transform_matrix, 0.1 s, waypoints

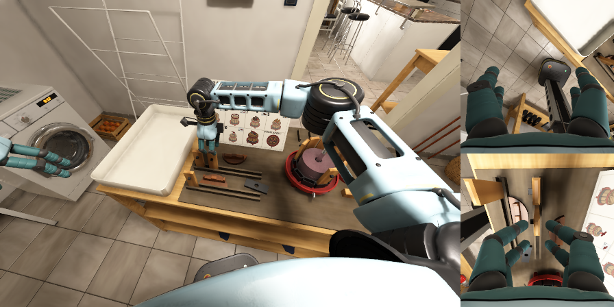R 516 -39 1011, -1 0 -100, 91 -42 -1, 25, tips 19 -21 131, 19 20 131, -19 21 131, -19 -21 131. L 401 381 1151, 1 0 -100, 27 -96 0, 112, tips 19 66 131, 19 -66 131, -19 -66 131, -19 66 131. Base. Camera 127 -16 1461, 60 -15 -79, -25 -97 0
right matrix: 0.416 0.909 -0.009 0.516 0.909 -0.416 -0.002 -0.039 -0.006 -0.008 -1.000 1.011; gripper: 0.025; thumb: 0.019 -0.021 0.131; index: 0.019 0.020 0.131; middle: -0.019 0.021 0.131; ring: -0.019 -0.021 0.131
left matrix: 0.963 0.268 0.005 0.401 0.268 -0.964 -0.001 0.381 0.005 0.002 -1.000 1.151; gripper: 0.112; thumb: 0.019 0.066 0.131; index: 0.019 -0.066 0.131; middle: -0.019 -0.066 0.131; ring: -0.019 0.066 0.131
base: 0.000 0.000 0.000

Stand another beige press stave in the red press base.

right matrix: 0.415 0.910 -0.002 0.517 0.910 -0.415 0.002 -0.039 0.001 -0.003 -1.000 1.008; gripper: 0.026; thumb: 0.019 -0.022 0.131; index: 0.019 0.022 0.131; middle: -0.019 0.022 0.131
left matrix: 0.965 0.264 0.006 0.401 0.264 -0.965 0.001 0.381 0.006 0.000 -1.000 1.151
base: 0.001 0.000 0.001
